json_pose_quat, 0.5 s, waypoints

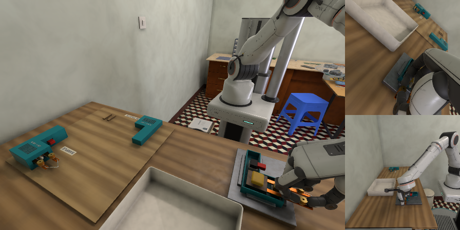R 548 304 41, 0 0 -100, 27 -96 0, 3, tips 24 48 154, 26 83 156, 9 62 97, -14 58 87, -30 58 78. Base. Camera 925 174 433, -71 -48 -51, -57 82 0
{"arm": {"position": [0.548, 0.304, 0.041], "rotation": [0.000, 0.991, 0.137, 0.002], "gripper": 0.003, "thumb": [0.024, 0.048, 0.154], "index": [0.026, 0.083, 0.156], "middle": [0.009, 0.062, 0.097], "ring": [-0.014, 0.058, 0.087], "little": [-0.030, 0.058, 0.078]}, "base": [0.000, 0.000, 0.000]}

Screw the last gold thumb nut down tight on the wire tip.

{"arm": {"gripper": 0.002, "thumb": [0.009, 0.051, 0.154], "index": [0.040, 0.081, 0.156], "middle": [0.009, 0.063, 0.104], "ring": [-0.013, 0.058, 0.093], "little": [-0.030, 0.056, 0.083]}}
